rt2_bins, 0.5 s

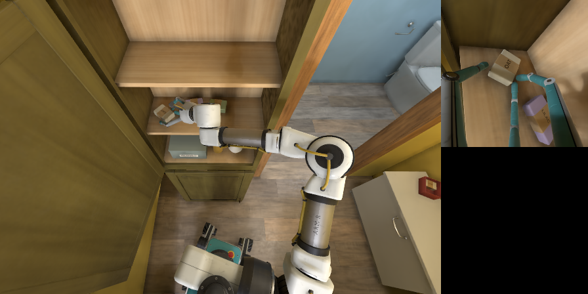R 541 402 1140, 31 73 -61, 94 -35 5, 51, tips 0 -73 200, 10 5 199, -9 6 200. Base. Camera 97 20 1817, 45 16 -88, 33 -94 0

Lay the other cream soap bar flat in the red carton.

0 128 128 128 128 128 128 216 128 149 129 128 128 128 128 128 128 128 128 128
